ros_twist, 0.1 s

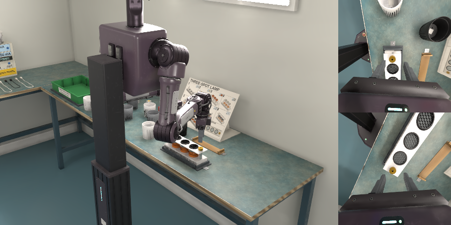R 346 -137 160, 0 0 -100, 79 61 0, 50. L 346 96 162, 0 0 -100, 100 -9 0, 50. Base. Camera -853 -1307 1018, 59 70 -40, 77 -64 0

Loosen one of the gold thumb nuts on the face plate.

right_twist: {linear: {x: -0.002, y: 0.008, z: 0.002}, angular: {x: 0.00, y: 0.00, z: 0.00}}
right_gripper: {position: 0.050}
left_twist: {linear: {x: -0.002, y: 0.008, z: 0.000}, angular: {x: 0.00, y: 0.00, z: 0.00}}
left_gripper: {position: 0.050}
cmd_vel: {linear: {x: -0.001, y: 0.004}, angular: {z: 0.00}}
